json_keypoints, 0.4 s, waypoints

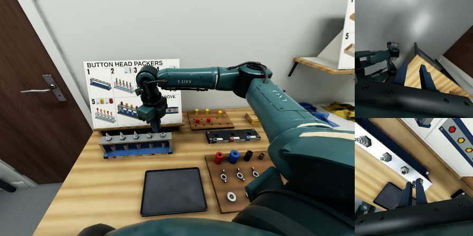R 475 -163 138, 0 -2 -100, 46 -89 2, 10. L 330 330 238, 1 1 -100, 100 0 1, 29. Base. Head -30 39. Camera 103 -43 497, 67 -39 -63, -51 -86 0
{"right": {"points": [475.6, -160.9, 257.5, 468.2, -149.9, 137.3, 482.1, -176.6, 137.8]}, "left": {"points": [328.9, 328.7, 357.7, 354.3, 329.5, 237.8, 304.9, 329.7, 237.5]}, "base": [0.0, 0.0, 0.000], "head": [-0.530, 0.680]}

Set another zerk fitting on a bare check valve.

{"right": {"points": [490.5, -128.7, 255.9, 481.8, -121.1, 135.7, 499.1, -141.1, 136.1]}, "left": {"points": [328.9, 328.8, 357.6, 354.2, 329.5, 237.8, 304.8, 329.6, 237.5]}}
